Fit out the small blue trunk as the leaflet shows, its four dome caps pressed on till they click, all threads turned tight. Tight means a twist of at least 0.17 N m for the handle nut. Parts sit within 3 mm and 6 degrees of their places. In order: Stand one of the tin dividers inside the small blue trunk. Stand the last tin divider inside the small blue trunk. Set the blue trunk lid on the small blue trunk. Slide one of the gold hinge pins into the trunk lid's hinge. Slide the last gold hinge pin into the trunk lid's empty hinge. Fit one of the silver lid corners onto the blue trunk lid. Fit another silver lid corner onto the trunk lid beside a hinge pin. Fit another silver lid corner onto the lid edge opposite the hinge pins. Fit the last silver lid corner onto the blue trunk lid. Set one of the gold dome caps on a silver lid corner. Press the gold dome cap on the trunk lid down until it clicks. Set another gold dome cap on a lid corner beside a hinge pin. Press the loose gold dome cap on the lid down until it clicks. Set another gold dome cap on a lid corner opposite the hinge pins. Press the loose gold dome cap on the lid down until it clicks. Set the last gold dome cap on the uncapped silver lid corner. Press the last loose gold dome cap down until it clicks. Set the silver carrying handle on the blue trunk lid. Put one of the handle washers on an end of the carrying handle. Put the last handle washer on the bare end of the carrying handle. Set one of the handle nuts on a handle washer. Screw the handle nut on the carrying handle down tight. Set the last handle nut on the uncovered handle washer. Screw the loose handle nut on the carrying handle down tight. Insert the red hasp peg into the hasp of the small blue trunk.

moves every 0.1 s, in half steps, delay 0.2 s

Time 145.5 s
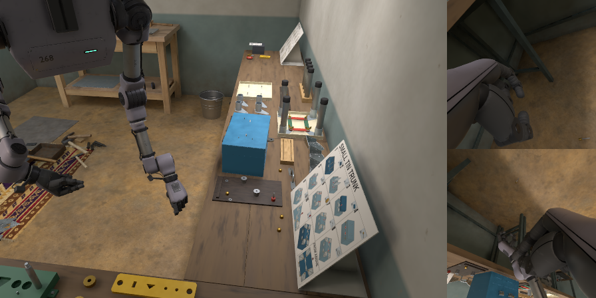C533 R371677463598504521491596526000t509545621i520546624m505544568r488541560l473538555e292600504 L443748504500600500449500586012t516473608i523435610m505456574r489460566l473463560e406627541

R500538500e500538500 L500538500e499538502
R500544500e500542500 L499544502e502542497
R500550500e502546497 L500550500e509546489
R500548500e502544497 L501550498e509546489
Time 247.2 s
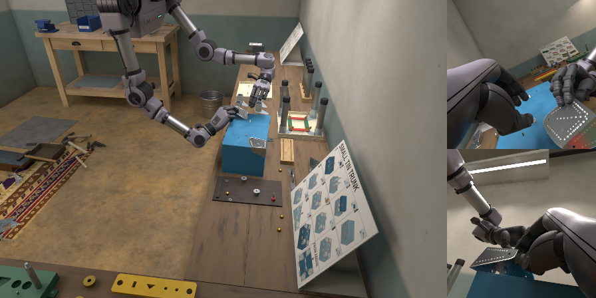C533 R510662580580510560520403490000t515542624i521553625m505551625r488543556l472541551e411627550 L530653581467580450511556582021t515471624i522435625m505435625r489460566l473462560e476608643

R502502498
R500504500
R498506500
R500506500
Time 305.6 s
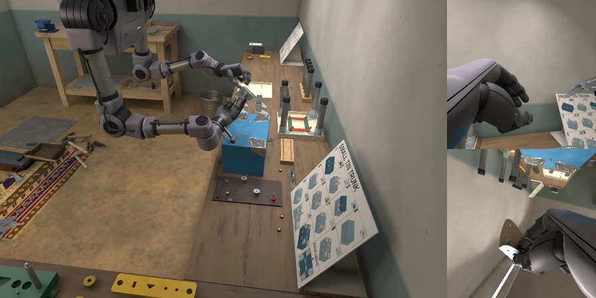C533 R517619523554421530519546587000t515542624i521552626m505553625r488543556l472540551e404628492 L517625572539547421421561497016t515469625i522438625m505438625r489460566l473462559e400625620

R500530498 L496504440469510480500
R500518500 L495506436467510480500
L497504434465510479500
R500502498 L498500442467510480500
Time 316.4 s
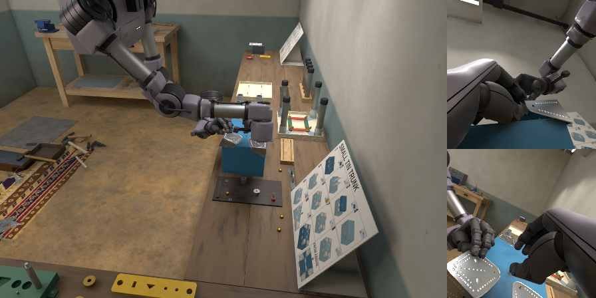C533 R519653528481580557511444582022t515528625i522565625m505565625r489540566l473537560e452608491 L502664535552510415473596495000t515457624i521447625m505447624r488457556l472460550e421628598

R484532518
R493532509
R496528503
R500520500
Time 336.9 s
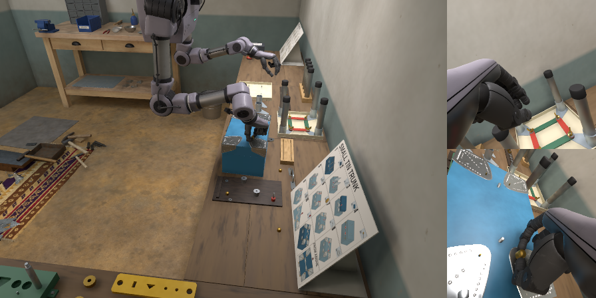C533 R529670531500600500566500575005t515531608i522558609m505545564r488542557l473539552e438628532 L561636638537587467412544516007t515464624i521442626m505442625r489460566l473462560e444622669

Rt500496500
Rt500498500i500504500m500499503r500499503l500499502
Rt500501500i500503500m500499505r500499505l500499505
R500496498m500499507r500499506
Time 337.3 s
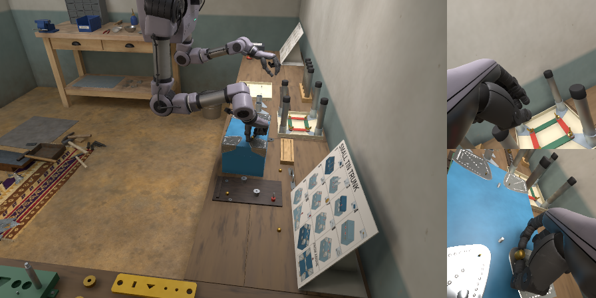C533 R529670531500600500566500575011t515527608i522562609m505544565r488542558l473539553e438628532 L561636638537587467412544516007t515464624i521442626m505442625r489460566l473462560e444622669

R500488498m500500506r500499505l500500504
R500482498m500500504l500500503
R500480500m500500502r500500502
R498484500m500500501
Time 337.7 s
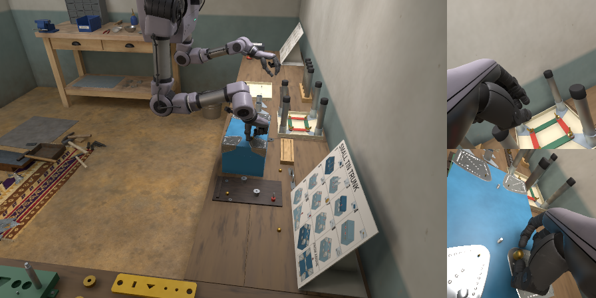C533 R529668530500600500566500575010t515528608i522564609m505543573r489540565l473538558e438628531 L561636638537587467412544516007t515464624i521442626m505442625r489460566l473462560e444622669

Rm500500501r500500501
hold
hold
hold
hold
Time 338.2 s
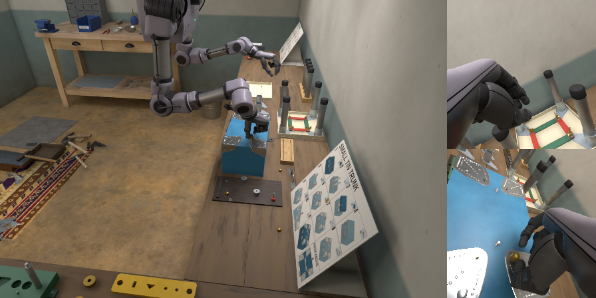C533 R528666530500600500566500575010t515528608i522564609m505543574r489540566l473538559e438628531 L561636638537587467412544516007t515464624i521442626m505442625r489460566l473462560e444622669

R500500498
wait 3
Rt500502500i500499500
Rt500505500i499495500
hold
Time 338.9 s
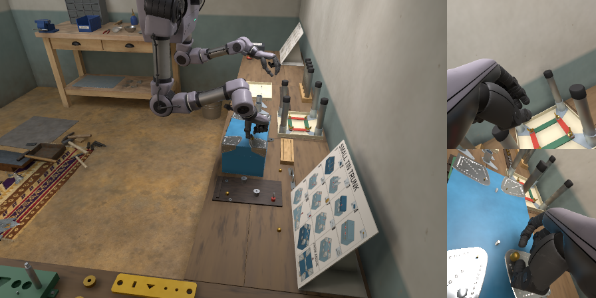C533 R528666530500600500566500575010t515529608i522564609m505543574r489540566l473538559e438628531 L561636638537587467412544516007t515464624i521442626m505442625r489460566l473462560e444622669

Ri499495500
Rt500502500i499495500
Rt500502500i499495500
Rt500503500i499495500
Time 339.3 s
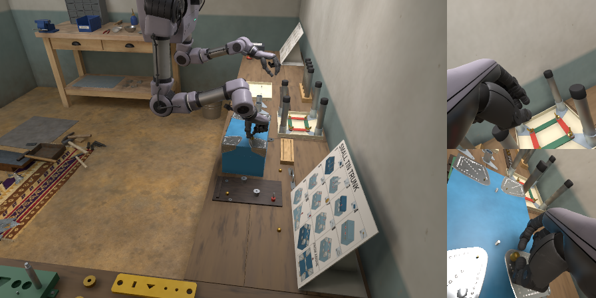C533 R528666530500600500566500575002t515534608i522557610m505543574r489540566l473538559e438628531 L561636638537587467412544516007t515464624i521442626m505442625r489460566l473462560e444622669

Rt500503500i499495500
Rt500504500
Rt500504500
Rt500504500i500499500
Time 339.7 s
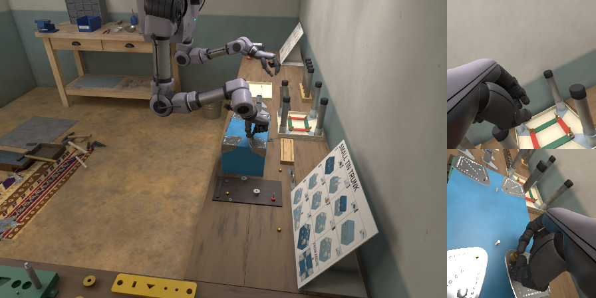C533 R528666530500600500566500575000t515537608i521551610m505543574r489540566l473538559e438628531 L561636638537587467412544516007t515464624i521442626m505442625r489460566l473462560e444622669

R500504500t500504500
R500508500t500502500
R500512500t501504498i499494497m500500499r500500499
R500512500t501502499i500496498m500500497r500500497l500500497
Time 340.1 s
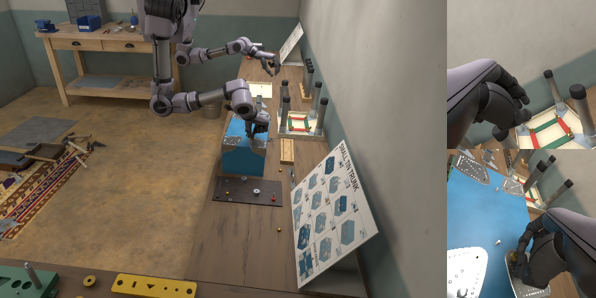C533 R528667530500600500566500575000t515540609i521551610m505543574r489540566l473538559e438628531 L561636638537587467412544516007t515464624i521442626m505442625r489460566l473462560e444622669

R498516500t502508496i500491495
R496520501t503515492i499486490m500500497r500500497
Rt504518490i499483488m500500497r500500497l500500498
R496514499m500500497l500500498
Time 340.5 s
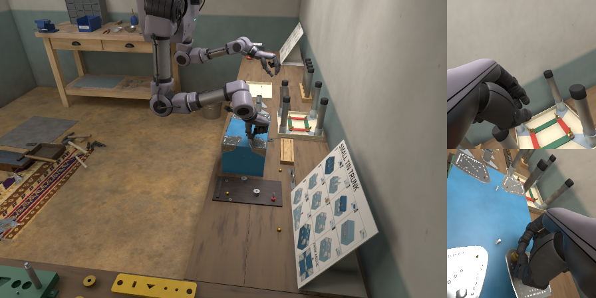C533 R529668530501600500566499575000t515541606i521549608m505543571r489540563l473538556e438628531 L562636638537587467412544516007t515464624i521442626m505442625r489460566l473462560e444622669

R496504499t504517491i499485489m500500497r500500497l500500498
R496492499m500500497l500501498
R498492498m500500497r500501497l500501498
R500494500m500500497l500501498
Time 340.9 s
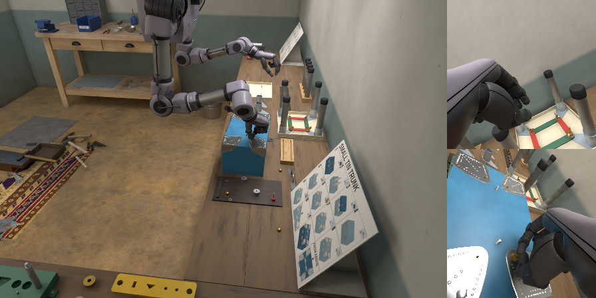C533 R528667530500600500566500575000t514543607i521548608m505543567r489540559l473538554e438628531 L561636638537587467412544516007t515464624i521442626m505442625r489460566l473462560e444622669

Rt505514492i499487490r500501498l500501498
Rt505513493i499488491m500501498r500501499
Rr500501499
Ri499489492m500501500r500501500
Rt504510494i499491493m500500501r500500501l500500501
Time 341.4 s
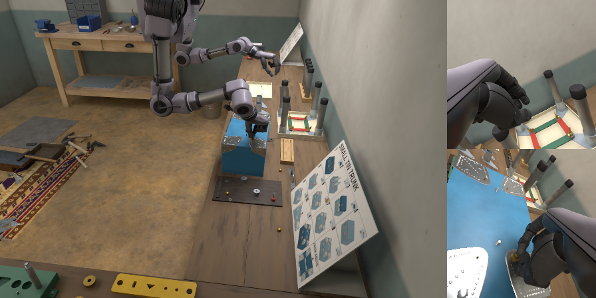C533 R528666530500600500566500575000t513543607i521548608m505544563r488542556l472540551e438628531 L561636638537587467412544516007t515464624i521442626m505442625r489460566l473462560e444622669

Rt503500499i500501498m500499505r500499504l500499504
Rt501488502i501514501m500500506r500497507l501498506
Rt501484502i502518502m500500506r500498507l501498506
Rt501486502i501514502m500500506r500499506l500499504
Rt501493500
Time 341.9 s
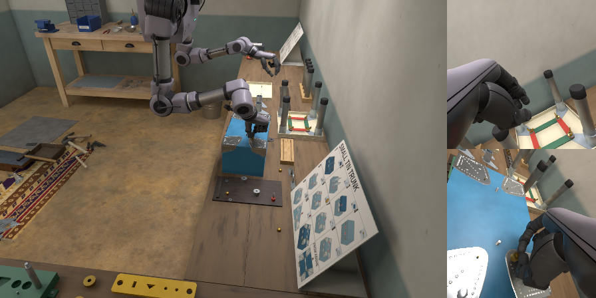C533 R528666530500600500566500575003t514534608i522560609m505544570r489540563l473537557e438628531 L561636638537587467412544516007t515464624i521442626m505442625r489460566l473462560e444622669

Rt501498500i500501500m500500503
Rm500500501l500500501
R500504500i500499500
R500512500t500501500
R500516500
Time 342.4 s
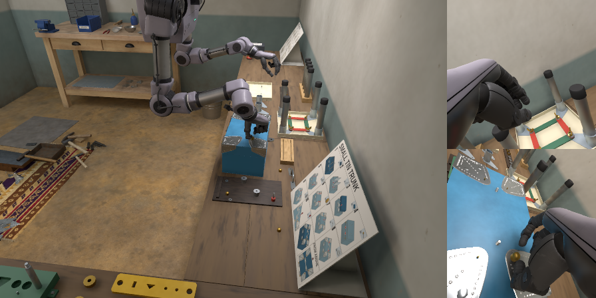C533 R528666530500600500566500575013t515527608i523566610m505544574r489540566l473537559e438628531 L561636638537587467412544516007t515464624i521442626m505442625r489460566l473462560e444622669

R500518500
R500512500
R500506500
hold
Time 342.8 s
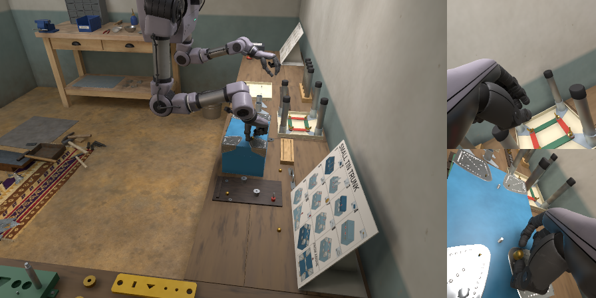C533 R528670530500600500566500575011t515528608i523565610m505544574r489540566l473537560e438628531 L561636638537587467412544516007t515464624i521442626m505442625r489460566l473462560e444622669

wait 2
Rt500503500i499496500
Rt500504500i499495500
Ri499495500
Rt500503500i499495500
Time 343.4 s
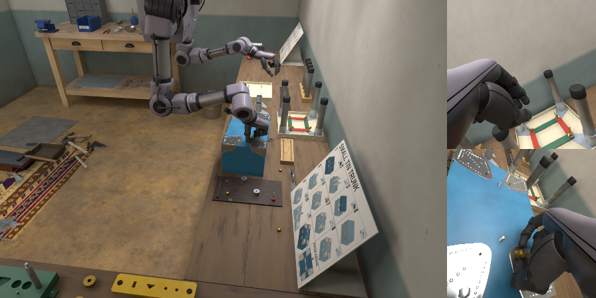C533 R528670530500600500566500575009t515529608i522563610m505544574r489540566l473537560e438628531 L561636638537587467412544516007t515464624i521442626m505442625r489460566l473462560e444622669

Ri499495500
Rt500503500i500499500
Rt500499500i500499499
Rt501501498i500496497m500500499r500501498l500500499
Rt501502498i500495497m500500497r500500497l500500497
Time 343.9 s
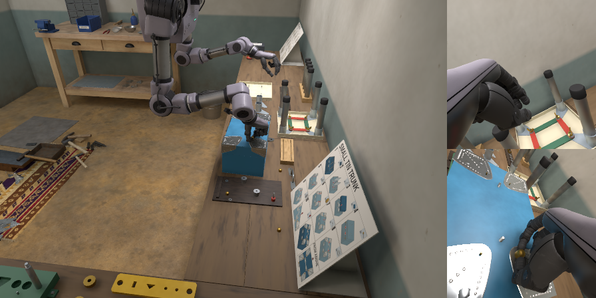C533 R529670530500600500566500575003t515533608i522558610m505544574r489540565l473537559e438628531 L561636638537587467412544516007t515464624i521442626m505442625r489460566l473462560e444622669

Rt501504499i500494498r500500497
R498496498m500500497r500500497l500500497
R498492498m500500497r500500497l500500498
R500492498m500500497r500500497l500500498
Rm500500497r500500497l500500498
Rm500500497l500501498
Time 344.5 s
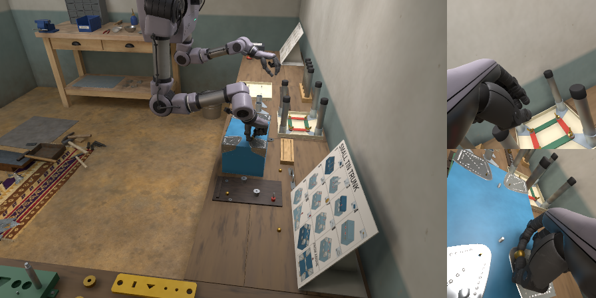C533 R528669530500600500566500575002t516534608i522557610m505544569r489540561l473537556e438628531 L561636638537587467412544516007t515464624i521442626m505442625r489460566l473462560e444622669

Rt500503498i499494497m500500497r500501498
Rl500501499
Rt500502499i500497498
Rt500500501i500501500m500500502r500499501l500499501
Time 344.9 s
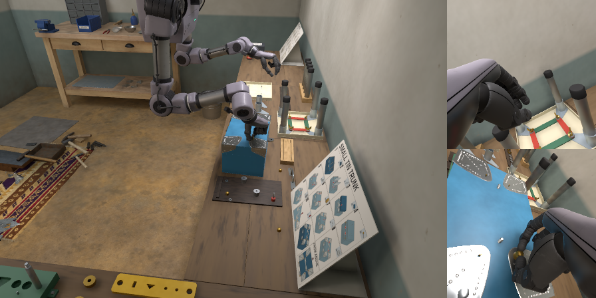C533 R528669530500600500566500575001t515534608i522556610m505544565r488541558l473538553e438628531 L561636638537587467412544516007t515464624i521442626m505442625r489460566l473462560e444622669

Rt500499500m500500502l500499501
Ri500501500
Rt500498500i500501500
Ri500501500
Rt500495500i500505499
Ri500506499m500500503r500500503l500500503
Rt500498500m500500505r500500505l500500504
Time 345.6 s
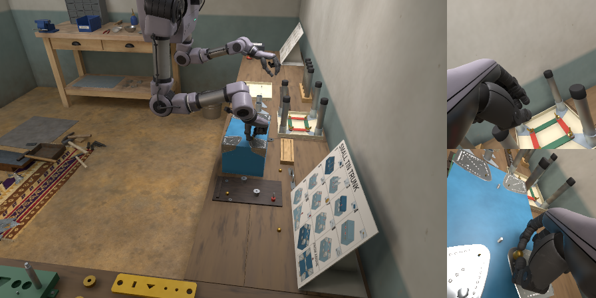C533 R528669530500600500566500575004t515532608i522559610m505544567r489540559l473538554e438628531 L561636638537587467412544516007t515464624i521442626m505442625r489460566l473462560e444622669

Ri500502500m500500505r500500505l500500504
Rm500500504r500500504
hold
Rl500500501
